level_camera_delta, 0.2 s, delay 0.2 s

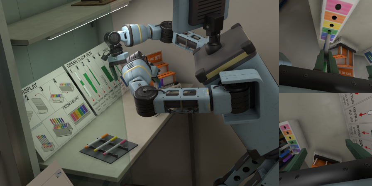R -146 680 1937, 20 97 -13, -81 24 53, 110. L 12 676 1829, 39 71 59, -84 2 55, 10. Base. Camera 824, -4 37 93, 99 10 0

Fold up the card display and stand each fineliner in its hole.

R500500500 L499511500500500500498 B500500500
